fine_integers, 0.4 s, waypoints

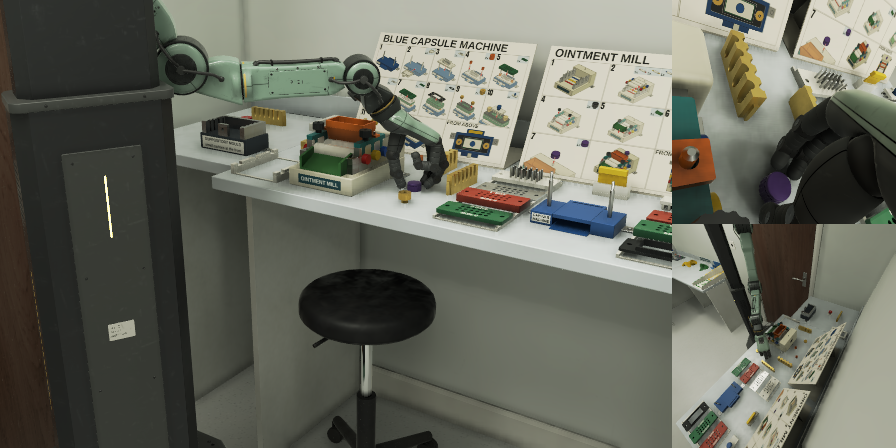R -114 -645 23, 0 0 -100, -25 -97 0, 35, tips 20 30 148, 31 83 149, 8 84 149, -13 48 79. Base. Camera -1495 245 533, 83 -43 -35, -46 -89 -1
-11407,-64515,2252,-31123,4009,27,3478,1979,2964,14789,3070,8334,14926,810,8369,14895,-1346,4842,7904,0,0,0

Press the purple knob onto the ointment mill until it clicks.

-11404,-64509,2253,-31121,4011,26,2753,1965,3278,14831,3085,7775,14983,822,7892,14947,-1352,4908,7913,7,0,-1
